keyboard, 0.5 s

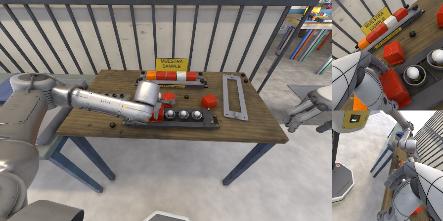R 381 297 219, 0 100 0, -98 0 18, 59, tips 12 13 134, 26 88 135, 7 88 135, -11 44 71. L -44 495 466, 0 100 0, -3 0 -100, 60, tips 12 -12 134, 26 -88 135, 7 -88 136, -11 -47 60. Base. Head 11 46. Camera 1408, 0 72 69, 100 0 0

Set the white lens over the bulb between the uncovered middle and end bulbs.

R> x1 L> a1 r14 z23 thumb -2 12 0 index -1 -13 0 middle 0 -13 0 ring 0 3 8
